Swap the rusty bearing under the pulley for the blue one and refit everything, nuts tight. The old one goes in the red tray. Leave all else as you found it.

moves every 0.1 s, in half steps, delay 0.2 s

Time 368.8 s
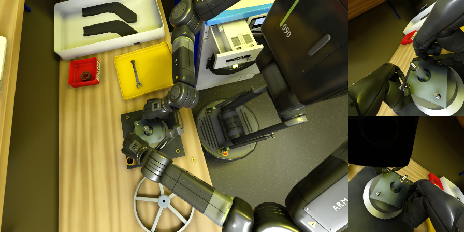C572 R472659298492600499400492497008t517531606i518564608m507543574r490540565l478540558e505613379 L457660274487599510581516444008t518470607i518437608m507457573r490460564l478460558e549600218

R502502503500482500500 L501498502494514495500l500501501
R501498504500480500500 L500498503494516495500
R501498504500480500500 L500498503495516494500
R500496503500480500500 L500496503496514495500
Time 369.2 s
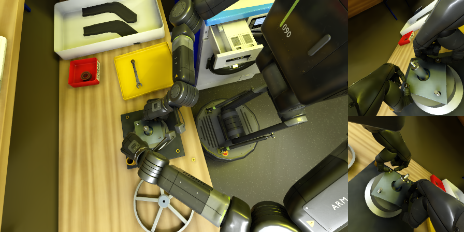C572 R472660298492600499401492490008t517531606i518564608m507543574r490540566l478539560e505612381 L457660274490599508578513439008t518470607i518437608m507457574r490460566l478460559e547599219

R501496502500480500500 L502498503496512495500
R501496502500482500500 L505498516
R501498502500486500500 L507498532
R488498511 L486498515
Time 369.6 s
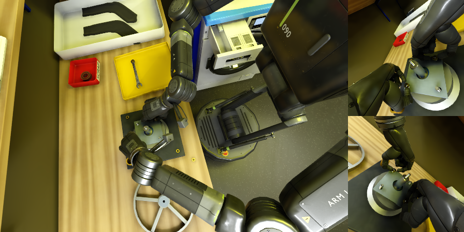C572 R472660299492600499403492478008t517531606i518564608m507543574r490540566l478539560e504611385 L456660274493600506572509432008t518470607i518437608m507457574r490460566l478461559e544598221

R477498519 L463496483t500499499
R480498497e494490495 L472496456t499498499
R496500458e495496459 L502496449t494496498
R525500454 L532498479t492495497e530492463
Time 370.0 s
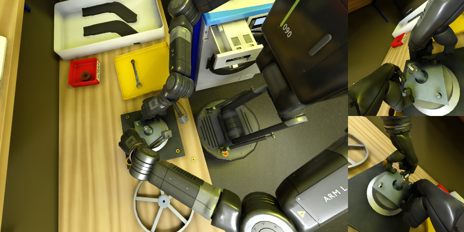C572 R471660300493600498405492470009t517530606i518564608m507543574r490540566l478539560e504610388 L455660276496600506571507430010t524472608i518437608m507457574r490460566l478461559e542599224

R545500477t506501500 L556504518t498499499
R536496518t508503498 L531498542
R511498559t502501499 L495502544
R478496551 L459496518
